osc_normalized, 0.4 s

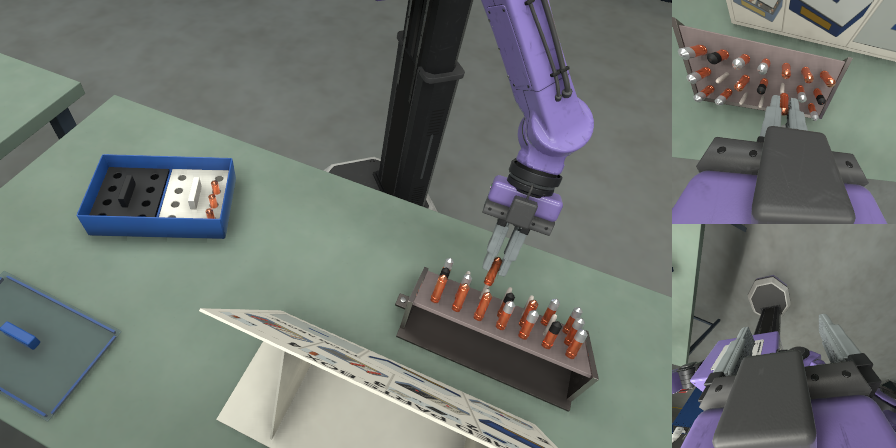R 352 -234 1441, 0 0 -100, 0 -100 0, 94. L 122 744 980, 32 38 -87, 76 -65 0, 13. Base. Camera 487 1060 1587, -20 -58 -79, -96 28 4

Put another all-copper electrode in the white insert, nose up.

[0.000, 0.000, 0.000, 0.000, 0.000, 0.000, -1.00, 0.397, -0.280, 0.168, -0.112, 0.050, 0.090, 1.00, 0.000, 0.000, 0.000]
